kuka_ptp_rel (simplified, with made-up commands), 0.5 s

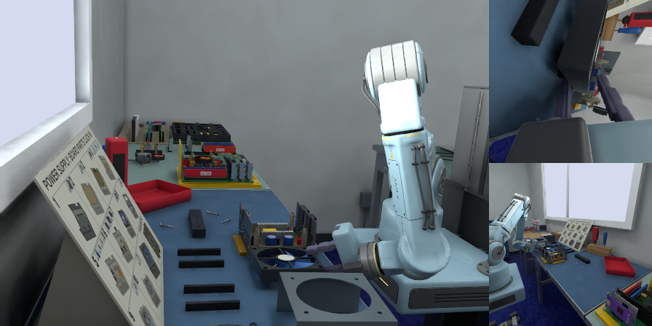R joints -47 47 20 132 -116 99 48, 376 231 16, 77 -51 -38, 40 -7 91, 37. Torso joints 457. Base. Camera 693 1067 411, -18 -96 -21, -98 17 6

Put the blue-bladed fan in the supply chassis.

PTP_REL {A1 -1.55, A2 -0.27, A3 1.70, A4 1.63, A5 2.21, A6 0.83, A7 1.10}
